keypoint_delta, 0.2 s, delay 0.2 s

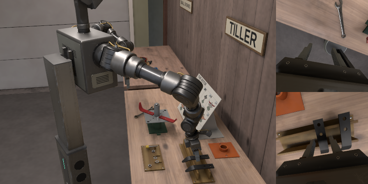R 273 919 1161, 21 98 2, 9 0 -100, 46. L -110 787 1839, 0 100 0, 22 0 -98, 64. Base. Camera 1808, -2 42 91, 100 4 0

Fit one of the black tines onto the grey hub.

R500500500502500474498500526 L500500500 B500500500
